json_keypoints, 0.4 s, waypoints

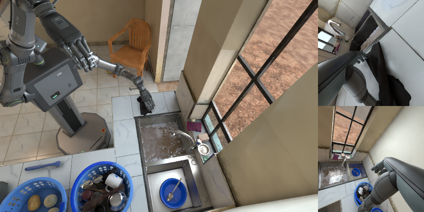R 589 -21 1659, 0 0 -100, 100 0 0, 114, tips 18 -13 147, 25 124 148, 5 125 149, -15 125 145, -33 123 122. L 578 477 800, 15 23 -96, -85 52 -1, 114, tips 22 40 130, 28 -149 131, 5 -148 133, -15 -148 128, -35 -144 105. Camera 1111 -315 2103, -26 52 -81, 83 55 8
{"right": {"points": [589.1, -21.2, 1778.8, 522.0, -21.3, 1658.8, 656.2, -21.3, 1658.8], "thumb": [17.7, -12.7, 147.0], "index": [25.1, 124.1, 148.4], "middle": [4.7, 124.6, 149.1], "ring": [-14.9, 125.1, 144.7], "little": [-33.4, 123.0, 122.4]}, "left": {"points": [560.3, 449.1, 915.3, 521.3, 512.0, 799.5, 635.6, 441.6, 800.5], "thumb": [21.7, 40.4, 129.5], "index": [27.9, -149.5, 130.8], "middle": [4.5, -147.6, 133.3], "ring": [-15.2, -148.3, 128.3], "little": [-34.9, -144.2, 104.9]}}

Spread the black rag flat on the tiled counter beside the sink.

{"right": {"points": [592.1, -19.2, 1777.8, 524.7, -19.5, 1657.9, 658.9, -19.5, 1657.6]}, "left": {"points": [606.9, 497.2, 908.1, 569.2, 562.7, 793.3, 682.6, 490.9, 793.4], "thumb": [18.5, 32.0, 134.7], "index": [25.8, -143.5, 134.2], "middle": [4.6, -147.8, 133.2], "ring": [-15.1, -147.8, 128.8], "little": [-34.8, -144.4, 104.8]}}
